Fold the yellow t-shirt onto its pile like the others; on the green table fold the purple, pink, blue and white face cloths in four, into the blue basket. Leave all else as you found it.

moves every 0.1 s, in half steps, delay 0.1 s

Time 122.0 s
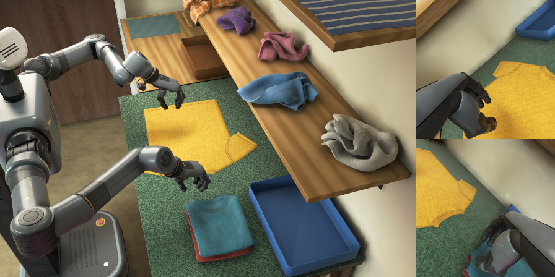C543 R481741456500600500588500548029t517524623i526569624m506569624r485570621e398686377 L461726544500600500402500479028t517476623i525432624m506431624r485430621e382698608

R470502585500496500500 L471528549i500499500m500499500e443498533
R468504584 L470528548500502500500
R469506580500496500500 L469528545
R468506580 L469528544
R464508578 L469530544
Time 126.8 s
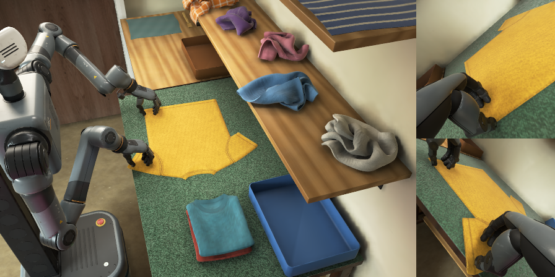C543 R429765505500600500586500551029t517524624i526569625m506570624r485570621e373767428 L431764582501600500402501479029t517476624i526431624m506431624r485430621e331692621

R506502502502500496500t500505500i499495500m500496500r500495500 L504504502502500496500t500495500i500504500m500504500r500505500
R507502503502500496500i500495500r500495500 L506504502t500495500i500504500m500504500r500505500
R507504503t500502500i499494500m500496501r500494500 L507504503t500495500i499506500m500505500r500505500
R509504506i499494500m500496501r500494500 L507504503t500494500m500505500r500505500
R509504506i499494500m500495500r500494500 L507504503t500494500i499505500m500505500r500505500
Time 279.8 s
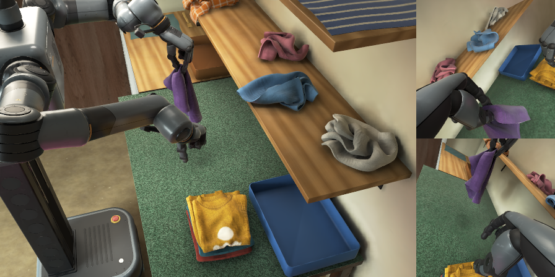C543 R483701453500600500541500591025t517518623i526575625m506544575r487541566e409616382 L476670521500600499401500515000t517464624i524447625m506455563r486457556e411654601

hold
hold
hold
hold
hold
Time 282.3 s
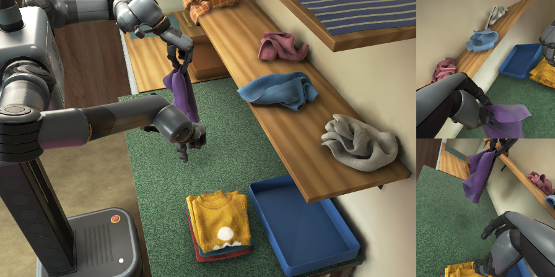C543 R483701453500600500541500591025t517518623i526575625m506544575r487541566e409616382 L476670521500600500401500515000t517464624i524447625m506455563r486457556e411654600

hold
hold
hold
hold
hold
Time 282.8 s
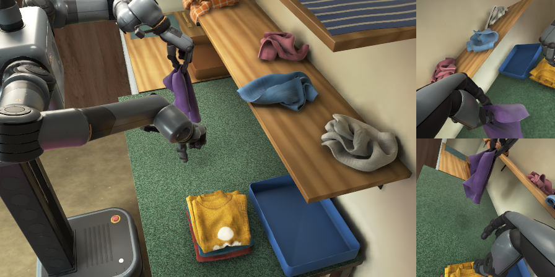C543 R483701453500600500541500591025t517518623i526575625m506544575r487541566e409616382 L476670521500600500401500515000t517464624i524447625m506455563r486457556e411654600

hold
hold
hold
hold
hold
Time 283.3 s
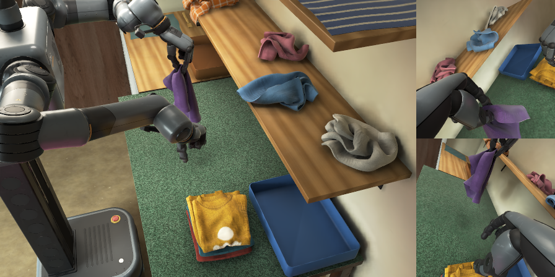C543 R483701453500600500541500591025t517518623i526575625m506544575r487541566e409616382 L476670521500600500401500515000t517464624i524447625m506455563r486457556e411654600

hold
hold
hold
hold
hold
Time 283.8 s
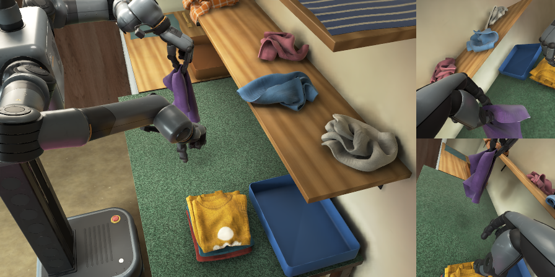C543 R483701453500600500541500591025t517518623i526575625m506544575r487541566e409616382 L476670521500600500401500515000t517464624i524447625m506455563r486457556e411654600

hold
hold
hold
hold
hold
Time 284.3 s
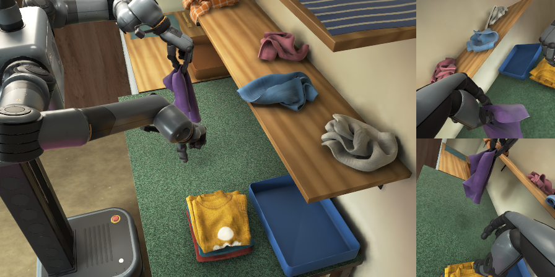C543 R483701453500600500541500591025t517518623i526575625m506544575r487541566e409616382 L476670521500600500401500515000t517464624i524447625m506455563r486457556e411654600

hold
hold
hold
hold
hold
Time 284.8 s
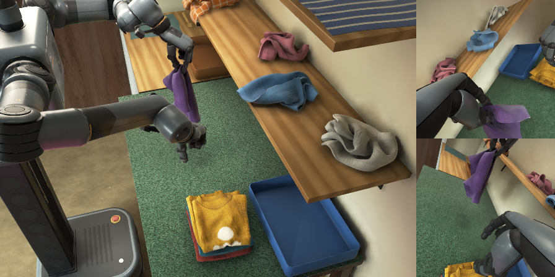C543 R483701453500600500541500591025t517518623i526575625m506544575r487541566e409616382 L476670521500600500401500515000t517464624i524447625m506455563r486457556e411654600

hold
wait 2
L494502498
L487504495
L481506494500498500500
L479508494500496500500e495502507
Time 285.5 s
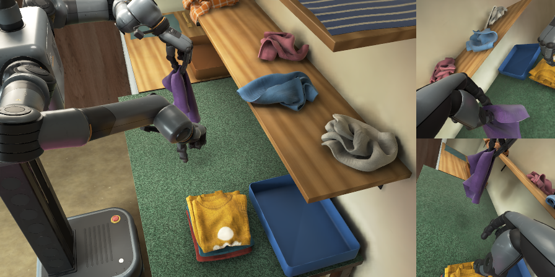C543 R483701453500600500541500591025t517518623i526575625m506544575r487541566e409616382 L475671520500600500401500515000t517464624i524447625m506455563r486457556e411654600

L474512489500496500500e496504505
L470514488500496500500e497506501
L465518486500496500500
L461520484500494500500
L457526485499494502500
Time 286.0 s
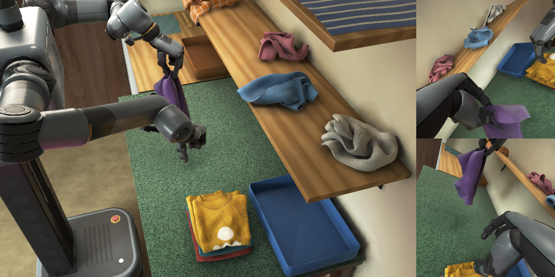C543 R483701453500600500541500591025t517518623i526575625m506544575r487541566e409616382 L467675517500600500401500511000t517464624i524447625m506455563r486457556e410656601

L457532485499492502500
L459538483500492500500
L463542485500492500500
L469548487502490501500
L476554490502490501500
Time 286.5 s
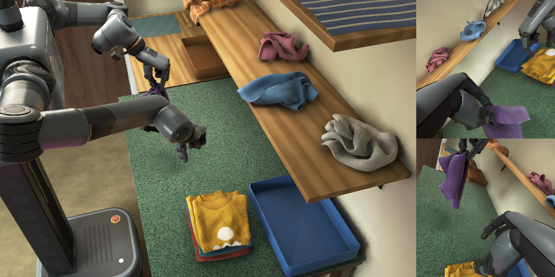C543 R483701453500600500541500591025t517518623i526575625m506544575r487541566e409616382 L456684513500600500400500504000t517464624i524447625m506455563r486457556e409662599

L487558495500490500500
L496558498500490500500
L500560500500490500500e492520499
L500560500500490500500e492518499
L502558501500492500500
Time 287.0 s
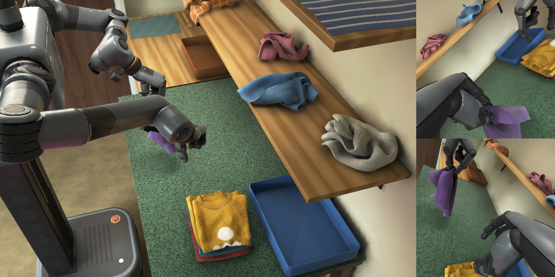C543 R483701453500600500541500591025t517518623i526575625m506544575r487541566e409617382 L452700512500600500400500494000t516464624i524447625m506455563r486457556e407669597

L506558502498492499500
L517554505500494500500
L529550508500496500500
L537544511500496500500
L542538513500496500500
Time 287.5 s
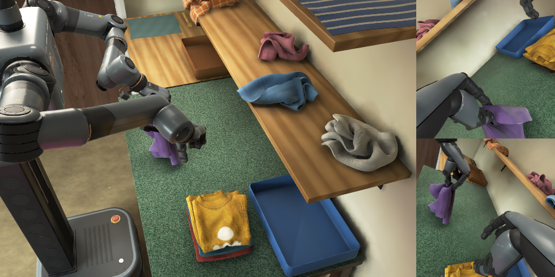C543 R483700453500600500541500591025t517518623i526575625m506544575r487541566e409617382 L456716513500600500401500487000t516464624i524447625m506455563r486457556e405674596

L547536513500496500500e503500497
L549534513498496499500e506498496
L548532515498496499500e505500493
L548530515500496500500e506502491
L549530513e507504488
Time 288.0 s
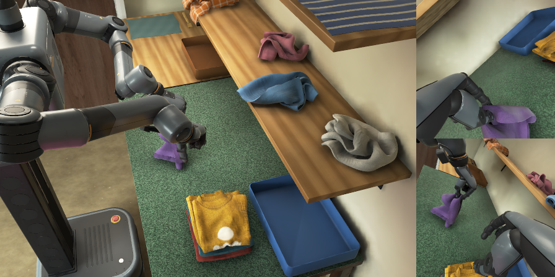C543 R483701453500600500541500591025t517518623i526575625m506544575r487541566e409617382 L469726516499600500401499483000t516464624i524448625m506455563r486457556e405674595

L547534513501496498500e508504486
L545536512
L543538511498496499500
L544538514498496499500
L544538514500496500500
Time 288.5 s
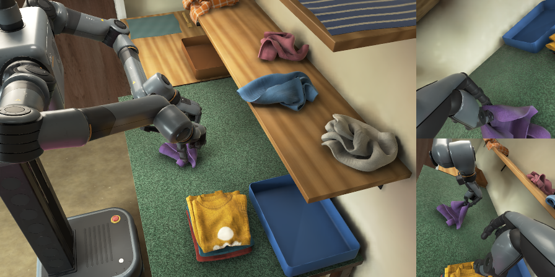C543 R483701453500600500541500591025t517518623i526575625m506544575r487541566e409617382 L482736520499600500402499480000t516464624i524448625m506455563r486457556e408676590

L544538514501496498500
L543536511501496498500
L543536511500496500500
L543536511498496499500e513502473
L539534511e512502475
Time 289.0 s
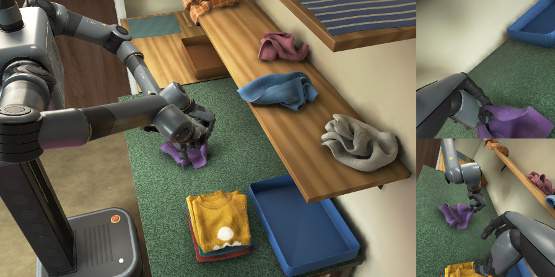C543 R483701453500600500541500591025t517518623i526575625m506544575r487541566e409617382 L494746524499600500403499476000t516464624i524448625m506455563r486457556e410678583

L535530510501498498500e511504474
L531526508501496498500
L529522509
L523518507
L519516506500498500500
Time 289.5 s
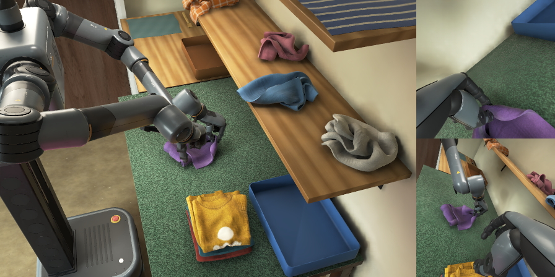C543 R483701453500600500541500591025t517518623i526575625m506544575r487541566e409617382 L504755526500600500404500474000t516464624i524448625m506455563r486457556e413679576

L516512504
L512508503
L506504502
hold
hold
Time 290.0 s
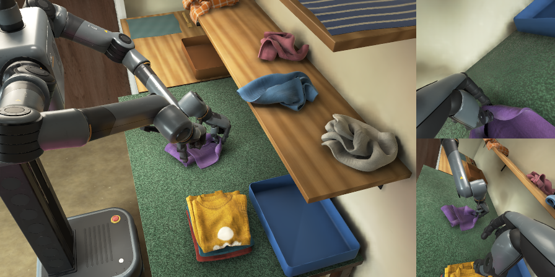C543 R483701453500600500541500591025t517518623i526575625m506544575r487541566e409617382 L508758527499600500404499473000t516464624i524448625m506455563r486457556e414680571

hold
L504506502i499515494
L506512502t502493497i500506497m500501502r500501502
L504514502t501509499i501488500m500502507r500501505
L506512502t501519500i502478500m500500508r500504507
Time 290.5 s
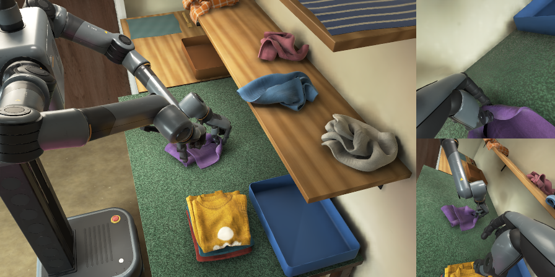C543 R483701453500600500541500591025t517518623i526575625m506544575r487541566e409617382 L508759528500600500404500473000t516464624i524447625m506456565r487458557e415680570

L508506501t501522500i502475499m500499507r500502507
L510502502t500515500m500500506r500500506
L510500502t500506500i501493500r500499504
L509498504
L511498505
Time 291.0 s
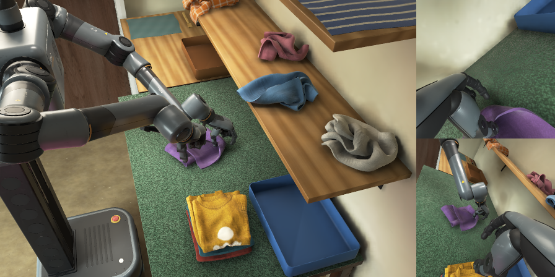C543 R483701453500600500541500591025t517518623i526575625m506544575r487541566e409617382 L511761528500600500404500473030t517485624i526421625m506456575r487460566e415681567

L511498505i500501500
L510498502
L510498502
L506498500
hold
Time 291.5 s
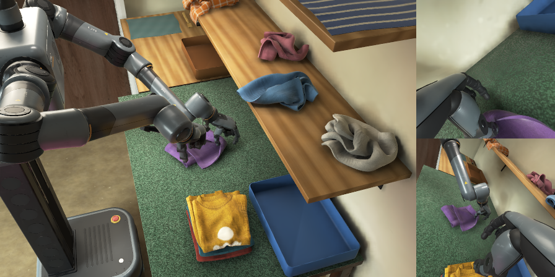C543 R483701453500600500541500591025t517518623i526575625m506544575r487541566e409617382 L514760529500600500404500473029t517485624i526422625m506457575r487460567e416680565

hold
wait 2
L501490503
L503478503
L503462508
L501452513e505478536
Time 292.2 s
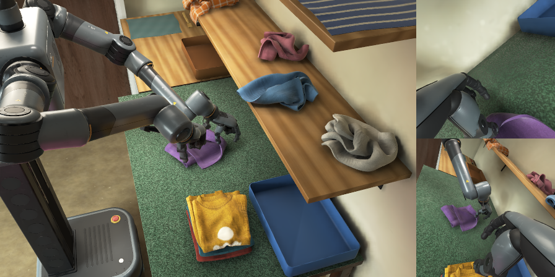C543 R483701453500600500541500591025t517518623i526575625m506544575r487541566e409617382 L514757529500600500404500473029t517485624i526422625m506457575r487460567e416679566

L496450520500504500500e502474548
L491452527500510500500
L483458536500516500500
L476466544500520500500
L470474548499520502500
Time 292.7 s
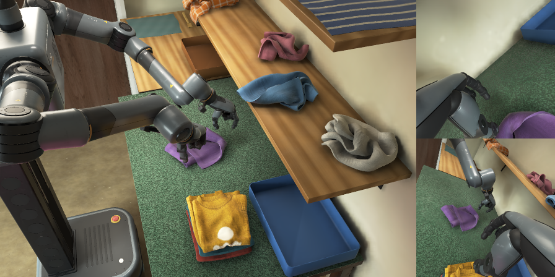C543 R483701453500600500541500591025t517518623i526575625m506544575r487541566e409617382 L512744537500600500402500481029t517485624i526422625m506457575r487460567e415673580

L467478549499518502500
L467482549500516500500e468478563
L465486548500514500500e465476559
L463490550499512502500e463478554
L461494549499512502500e460480551
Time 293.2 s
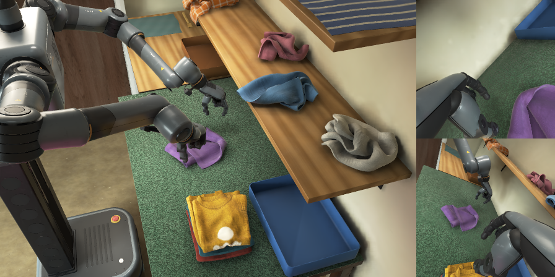C543 R483701453500600500541500591025t517518623i526575625m506544575r487541566e409617382 L502739550500600500400500497029t517485624i526422625m506457575r487460567e407668599

L464494546500512500500
L466498542500510500500
L474498533499506502500
L483500521499504502500
L492500510
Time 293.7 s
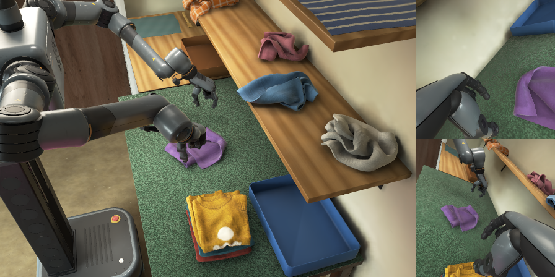C543 R483700453500600500541500591025t517518623i526575625m506544575r487541566e409617382 L493738562500600500400500506029t517485624i526422625m506457575r487460567e397664610

L497500503
hold
hold
R501508509500502500500 L502502496500502500500t500497500i500503500
R502520520500504500500t500504500i499496500m500500499 L502504490m500500499
R506532533500508500500t500501500i500499500m500500501 L503506482500504500500t500492499i499507499m500500498r500500498
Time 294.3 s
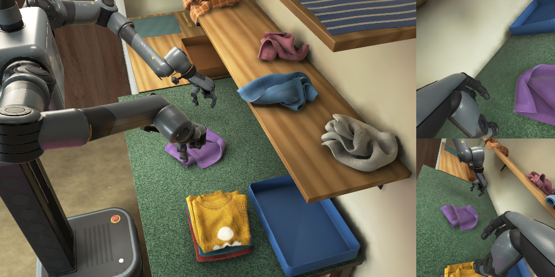C543 R483701453500600500542500591025t517518623i526575625m506544575r487541566e410617382 L493738562500600500400500507029t517485624i526423625m506457575r487460567e396663611

R509542542500510500500m500500501 L505510478500504500500t500499500i500501500m500499500r500500499
R509552551501512498500 L504512474499506497500t501495499i500505499m500500499
R512558557501514498500 L504514474499506497500t500501500i500499500m500500501r500500501
R510560560501514498500m500500499e553548519 L504516474500506500500t500501500
R513560559501514498500e547556517 L504518474500508500500
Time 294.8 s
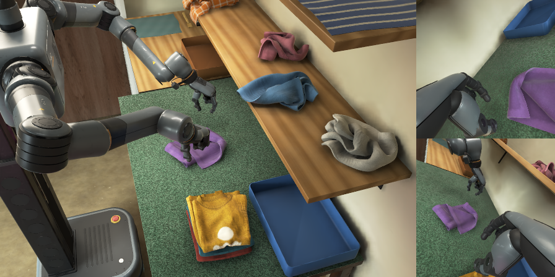C543 R485714465500600500550500586023t517519623i526574625m506544575r487541566e420627385 L494741556501600500401501512020t517479623i526429624m506456574r487460566e398666608

R515560558502514496500e544568520 L505518476501508498500
R515562554502516496500e535578525 L503520476501508498500
R517562554501516498500 L503522476500508500500
R518562552503514499500 L505522478498506499500
R519562553501514498500 L506524481498504499500
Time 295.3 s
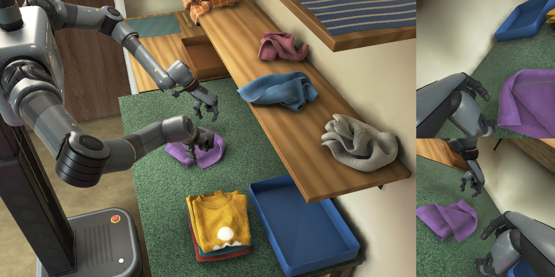C543 R489731481500600501562499579023t517519623i526574625m506544575r487541566e432646392 L495746549501600500402501519023t517481623i526427624m506456575r487460567e401669603

R522564552501514498500 L504526484
R522564552501514498500 L502526484
R522564548499512497500 L502526486
R521558543499512497500 L502526490
R521550539500510500500 L502524490
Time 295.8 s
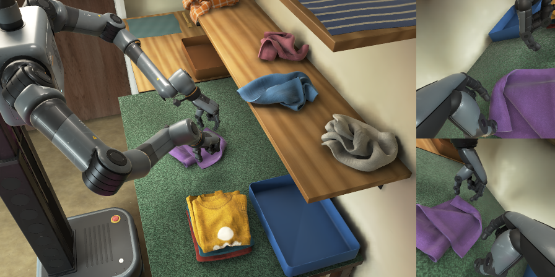C543 R494748496501600501571498571023t517519623i526574625m506544575r487541566e438667404 L496753544501600499402501521023t517481623i526427624m506456575r487460567e403674598

R516538530500508500500e508534538 L502518494
R511526520501506498500e507522526 L502512496e506504496
R507512509e502512512
Re498506504
hold
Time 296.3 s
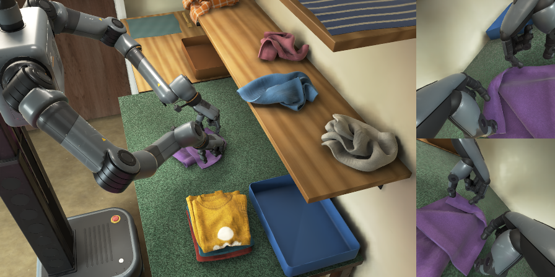C543 R498758503501600501575498566023t517519623i526574625m506544575r487541566e439676413 L497758543501600499402501521023t517481623i526427624m506456575r487460567e404676596

R498500499
L500502500
R500506500 L500506500
R500512500 L498508499
R497516501 L498512499
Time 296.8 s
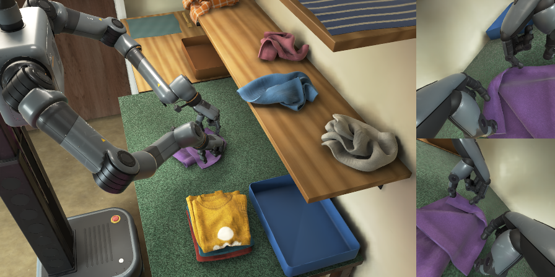C543 R498758503501600501575498566023t517519623i526574625m506544575r487541566e439676413 L497758543501600499402501521023t517481623i526427624m506456575r487460567e404676595

R495518502 L499516497
R495520502 L497516497
R498520499 L496516498
R498516499 L498514499
R497512501 L498510499
